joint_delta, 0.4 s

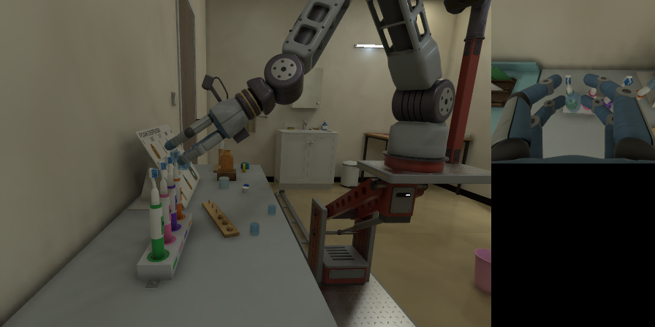R joints 63 37 109 48 -28 60, 489 -677 261, 4 -83 -56, -100 -4 -1, 31, tips 19 -24 147, 18 23 146, -18 18 146, -18 -18 146. Torso joints 494. Camera 1013 -575 347, -98 6 -21, 5 100 2

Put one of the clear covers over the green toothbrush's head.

R506508461496531480501t500500500i500501500m500482493r500518493
